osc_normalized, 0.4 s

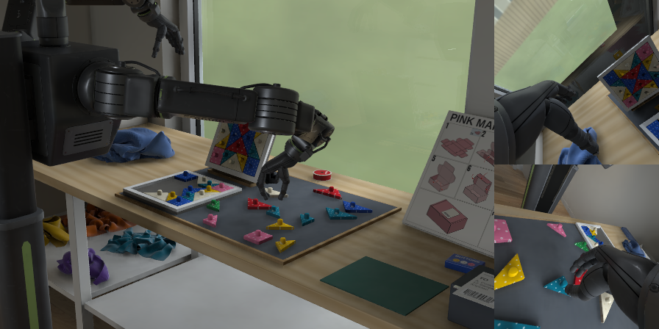R 477 -258 60, 0 1 -100, -50 87 1, 22, tips 12 22 105, 20 57 106, 5 57 105, -8 34 55, -18 33 50. L 529 209 364, 0 0 -100, -100 0 0, 81, tips 13 10 103, 18 -89 104, 3 -90 105, -11 -90 102, -24 -88 86. Base. Camera -681 -1322 624, 68 68 -29, 71 -71 0

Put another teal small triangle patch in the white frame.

[0.002, -0.009, -0.116, -0.007, 0.013, 0.013, 0.46, 0.000, 0.000, 0.000, 0.000, 0.000, 0.000, 0.000, 0.000, 0.000, 0.000, 0.000, 0.000, 0.000, 0.000, 0.000, 0.000, 0.000, 0.000, 0.000, 0.000, 0.000, -1.00, 0.000, 0.000, 0.000, 0.000, 0.000, 0.000, 0.000, 0.000, 0.000, 0.000, 0.000, 0.000, 0.000, 0.000, 0.000, 0.000, 0.000, 0.000]
